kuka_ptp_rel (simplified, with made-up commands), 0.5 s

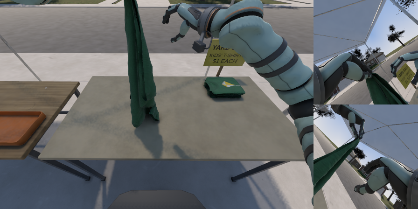R joints 75 52 -33 109 63 -53 51, 567 -43 472, 57 49 -66, 50 43 75, 47, tips 13 10 105, 18 69 105, 4 69 105. L joints 157 69 -135 107 138 13 4, 546 75 563, 52 -60 -61, -57 28 -77, 0, tips 11 -34 105, 18 -41 105, 3 -42 106. Torso joints 260. Base. Head 0 41. Camera 133 0 586, 67 0 -74, 0 -100 0

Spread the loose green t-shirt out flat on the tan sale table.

R: PTP_REL {A1 -1.65, A2 4.85, A3 2.12, A4 3.43, A5 3.54, A6 0.37, A7 -0.19}
R: GRIP(46.6)
L: PTP_REL {A1 0.06, A2 -0.02, A3 -0.04, A4 0.03, A5 0.03, A6 0.02, A7 -0.01}
